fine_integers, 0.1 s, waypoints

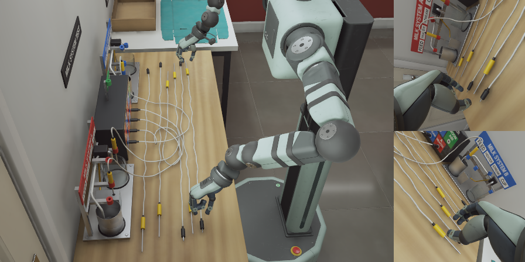R 370 -373 74, -1 -3 -100, 100 6 -1, 22, tips 13 22 105, 20 57 105, 5 56 105, -8 34 55. L 368 415 73, 1 33 -94, -100 0 -1, 11, tips 12 -23 104, 12 -56 105, 6 -37 62, -8 -34 55. Base. Camera 437 1113 1039, -6 -73 -68, -100 7 1
36985,-37344,7380,21438,22775,-365,2180,1295,2205,10473,2048,5669,10535,505,5621,10505,-821,3391,5519,36809,41458,7320,-20330,20357,3316,1137,1247,-2250,10438,1241,-5635,10520,556,-3661,6227,-804,-3365,5518,0,0,0

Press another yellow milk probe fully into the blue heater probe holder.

37073,-36877,1752,21451,22781,-383,2224,1314,2173,10390,2063,5724,10471,601,5673,10527,-824,3390,5528,36823,40857,1711,-20260,20433,3321,1185,1232,-2255,10440,1224,-5620,10517,550,-3674,6205,-830,-3341,5474,59,-54,2
